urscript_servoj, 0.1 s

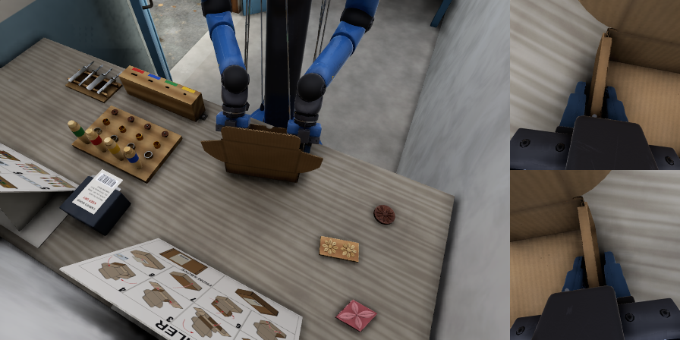R joints -22 -10 102 -13 -62 25, 472 -107 22, 55 0 -84, -1 -100 -1, 26. L joints -23 -9 102 -13 -61 25, 476 99 24, 56 -1 -83, -2 -100 0, 26. Torso joints 731. Base. Camera 960 52 770, -50 -9 -86, -16 99 -1
servoj([-0.3800, -0.1746, 1.7884, -0.2317, -1.0785, 0.4441]) # right
rq_move(184) # right
servoj([-0.3928, -0.1643, 1.7812, -0.2321, -1.0701, 0.4297]) # left
rq_move(185) # left
set_torso([0.731])
set_base([0.000, 0.000, 0.0000])

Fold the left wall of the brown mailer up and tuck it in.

servoj([-0.3847, -0.1793, 1.8754, -0.2397, -1.1645, 0.4353]) # right
servoj([-0.3911, -0.1560, 1.8578, -0.2155, -1.1599, 0.3951]) # left
set_base([0.000, 0.000, -0.0001])
